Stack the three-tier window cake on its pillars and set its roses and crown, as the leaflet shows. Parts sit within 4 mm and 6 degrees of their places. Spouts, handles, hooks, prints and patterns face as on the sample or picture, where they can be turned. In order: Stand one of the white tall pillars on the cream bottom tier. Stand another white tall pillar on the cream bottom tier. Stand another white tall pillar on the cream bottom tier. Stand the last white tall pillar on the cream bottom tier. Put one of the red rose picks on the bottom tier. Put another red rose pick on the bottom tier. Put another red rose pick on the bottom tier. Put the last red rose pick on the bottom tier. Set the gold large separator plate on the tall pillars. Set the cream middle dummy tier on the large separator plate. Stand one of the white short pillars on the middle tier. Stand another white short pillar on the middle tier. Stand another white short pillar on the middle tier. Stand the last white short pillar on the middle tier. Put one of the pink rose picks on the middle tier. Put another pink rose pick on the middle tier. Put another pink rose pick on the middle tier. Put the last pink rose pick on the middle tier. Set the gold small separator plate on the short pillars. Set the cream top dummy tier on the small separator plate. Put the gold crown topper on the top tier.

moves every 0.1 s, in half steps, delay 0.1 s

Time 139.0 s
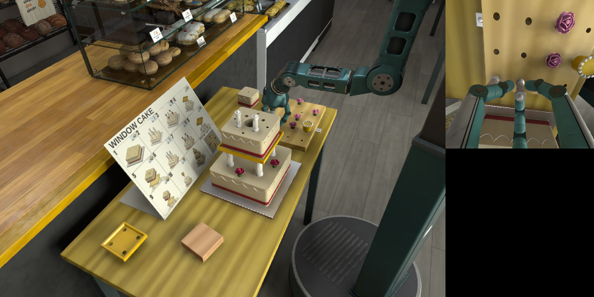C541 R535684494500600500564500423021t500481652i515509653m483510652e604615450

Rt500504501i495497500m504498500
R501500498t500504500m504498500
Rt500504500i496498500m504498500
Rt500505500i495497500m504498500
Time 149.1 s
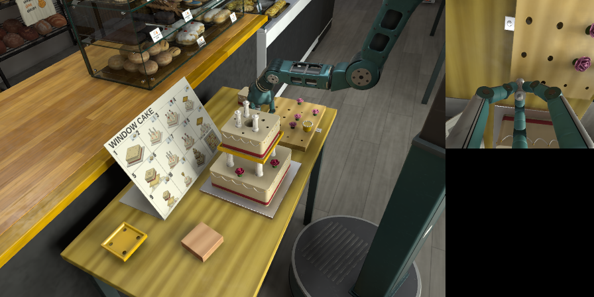C541 R523684500500600500565500424011t500486653i512507653m488507653e592614456

Rt500510494i486492491m514492492
R500486500m513493493
R500460500i487493492
R500432496500496500500
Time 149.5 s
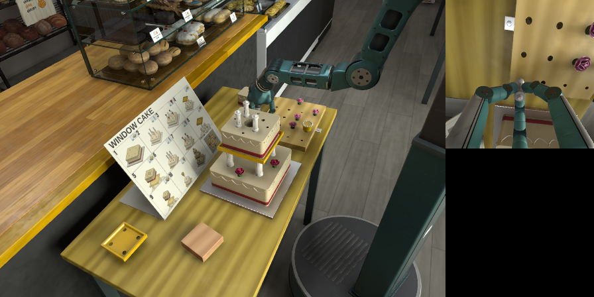C541 R523683500500600500565500424008t500488651i511506652m489506652e592614456

R501412489500486500500i488493493
R498402475500478500500
R498400462500476500500
R497400446498474499500
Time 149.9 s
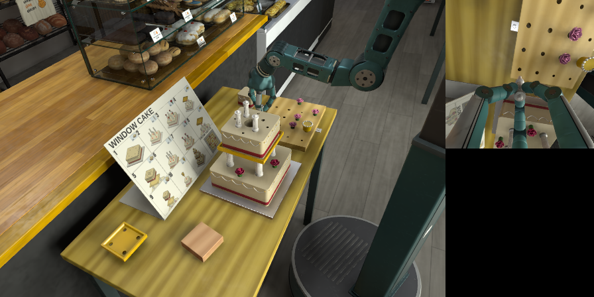C541 R523664496499600500572501431008t500488651i511506652m489506652e595614454

R495406434499474497500
R494410427499476497500
R495416421498480499500
R495420416498480499500
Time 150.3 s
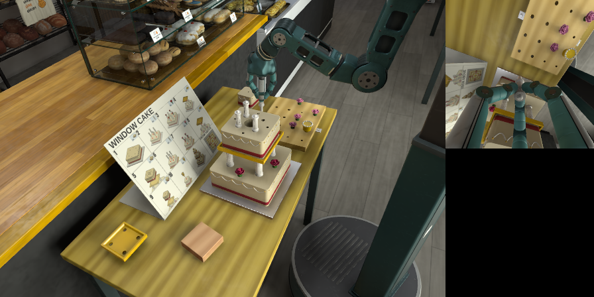C541 R522642481500600500584500446008t500488651i511506652m489506652e593614453

R493424411498478499500
R492428408498474499500
R493432406498474499500
R493440406498476499500
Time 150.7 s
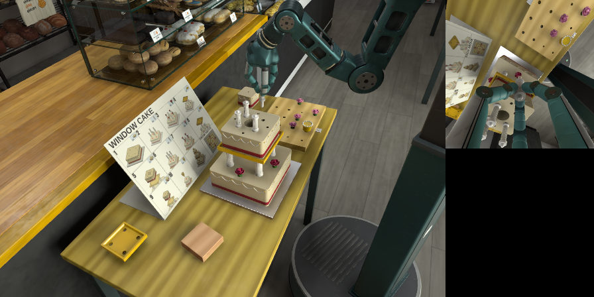C541 R521627462500600500593500462008t500488651i511506652m489506652e587613450

R493452411498478499500
R493472424498480499500
R496500441498484499500
R497516463500488500500
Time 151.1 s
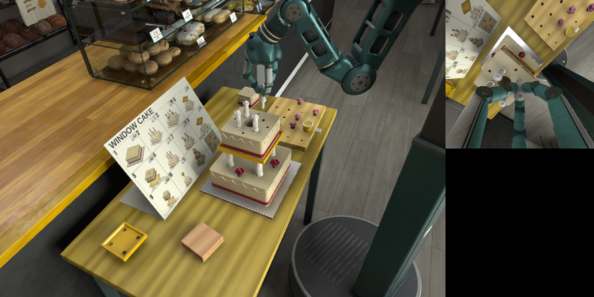C541 R520621446500600500597500476008t500488651i511506652m489506652e582612446

R499520484500488500500
R500514496498490499500
R500508500
hold
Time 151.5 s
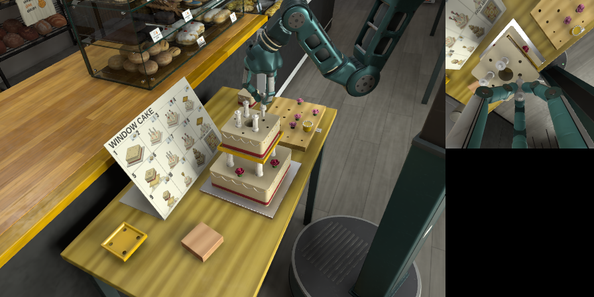C541 R520624443500600500598500482008t500488651i511506652m489506652e584612446

hold
hold
hold
R502506501
R501512503499500502500
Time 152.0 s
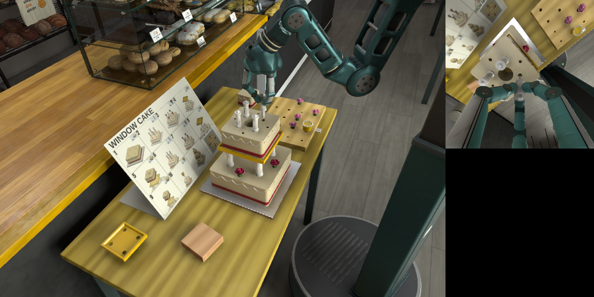C541 R520625443500600500598500482008t500488651i511506652m489506652e584613446

R501516503
R500518500
R500522500
R500526500
